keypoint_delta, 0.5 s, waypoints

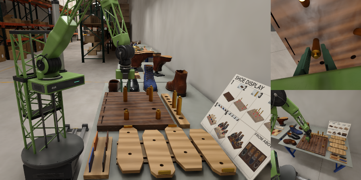R -58 372 1182, 0 100 1, 100 0 7, 32. Base. Camera 467, 0 29 96, 100 -1 0

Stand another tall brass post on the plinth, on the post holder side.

R500485501492499498507499499 B500500500
